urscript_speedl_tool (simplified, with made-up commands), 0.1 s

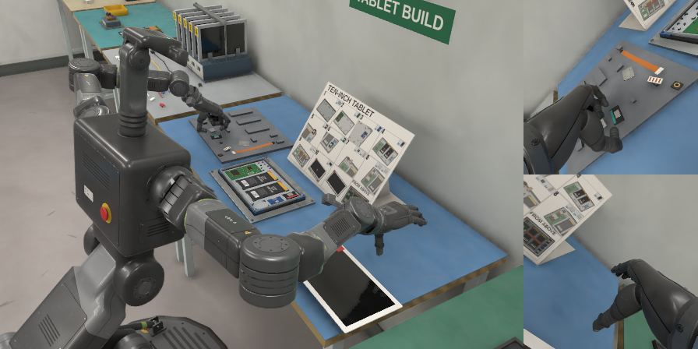R 331 772 923, 37 91 20, 72 -42 55, 96, tips 15 -12 123, 21 106 124, 4 106 125, -13 107 122, -28 104 102. L -169 847 1580, 0 100 0, -96 0 -29, 28, tips 16 -17 107, 16 -77 108, 6 -43 74, -10 -40 66, -22 -39 60. Base. Camera 878, 0 55 84, 100 -1 0

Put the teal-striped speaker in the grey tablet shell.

right: speedl(in_tool([0.000, 0.000, 0.000, 0.00, 0.00, 0.00]), a=5)
right: rq_move(0)
right: set_thumb([0.000, 0.000, 0.000])
right: set_index([0.000, 0.000, 0.000])
right: set_middle([0.000, 0.000, 0.000])
right: set_ring([0.000, 0.000, 0.000])
right: set_little([0.000, 0.000, 0.000])
left: speedl(in_tool([0.017, -0.020, 0.028, 0.00, 0.00, 0.00]), a=5)
left: rq_move(180)
left: set_thumb([0.000, 0.000, 0.000])
left: set_index([0.000, 0.000, 0.000])
left: set_middle([0.000, 0.000, 0.000])
left: set_ring([0.000, 0.000, 0.000])
left: set_little([0.000, 0.000, 0.000])
set_base([0.000, 0.000, 0.00])
